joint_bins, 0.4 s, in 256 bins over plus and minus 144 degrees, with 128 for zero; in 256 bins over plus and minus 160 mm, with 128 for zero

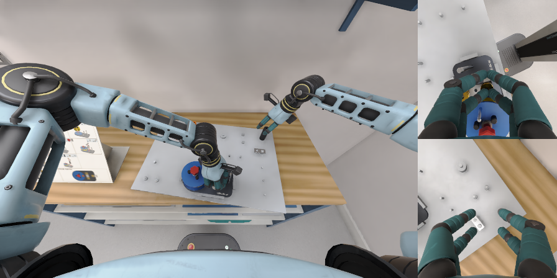R joints 94 57 -100 93 -85 67 -99, 551 -249 144, 20 21 -96, 70 -71 0, 37, tips 19 -27 131, 19 27 131, -19 27 131, -19 -27 131. L joints 104 17 -116 114 -78 51 -117, 322 -38 94, -12 -23 -97, -90 45 1, 0, tips 19 6 130, 19 -7 130, -19 -5 129, -19 9 129. Torso joints 754. Base. Head 0 52. Camera 128 -2 588, 62 0 -78, 0 -100 0

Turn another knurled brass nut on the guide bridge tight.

128 128 128 128 128 128 128 85 128 128 128 128 128 128 128 128 128 128 128 128 127 128 129 127 129 130 120 0 128 128 128 128 128 128 128 129 128 128 128 128 128 128 128 128 128 128
